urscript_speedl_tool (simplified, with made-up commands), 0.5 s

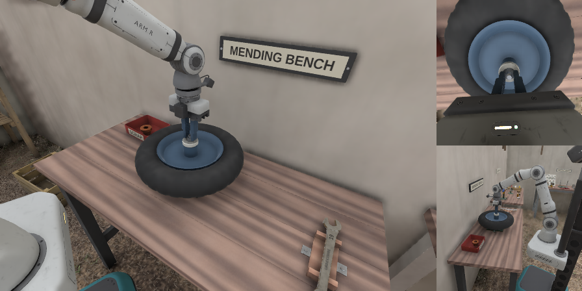R -73 342 537, 0 100 0, 84 0 -54, 18. Base. Camera 507, 2 58 82, 100 -4 0

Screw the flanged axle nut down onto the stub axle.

speedl(in_tool([0.000, 0.000, -0.002, 0.00, 0.00, 0.01]), a=5)
rq_move(188)
set_base([0.000, 0.000, 0.000])
